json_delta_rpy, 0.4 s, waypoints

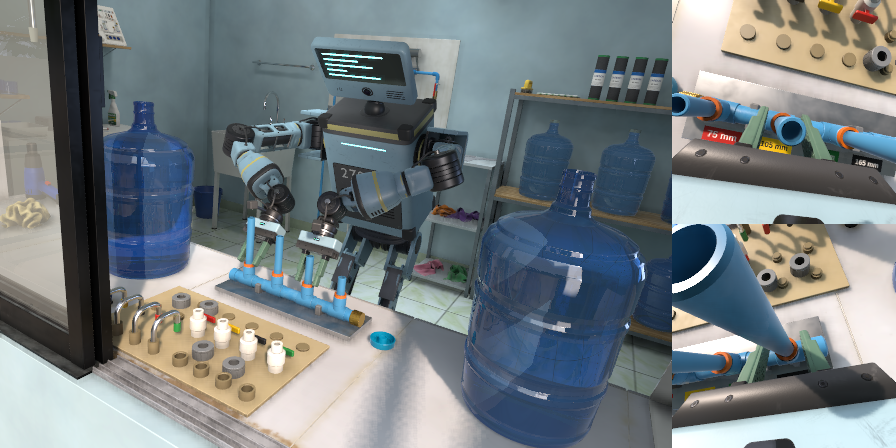R 615 -94 96, 67 0 -74, -1 -100 -1, 44. L 616 106 97, 50 2 -87, 1 -100 -1, 44. Base. Camera 1604 710 608, -84 -46 -29, -50 86 10

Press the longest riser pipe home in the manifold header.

{"right": {"position": {"x": 2.8, "y": 0.2, "z": 17.3}, "rotation": {"roll": -0.4, "pitch": -0.1, "yaw": -0.9}, "grip": 0.03}, "left": {"position": {"x": 0.2, "y": 0.8, "z": 14.1}, "rotation": {"roll": -1.1, "pitch": -9.0, "yaw": -0.9}}, "base": {"forward": 0.1, "left": 0.1, "turn_left": 0.0}}
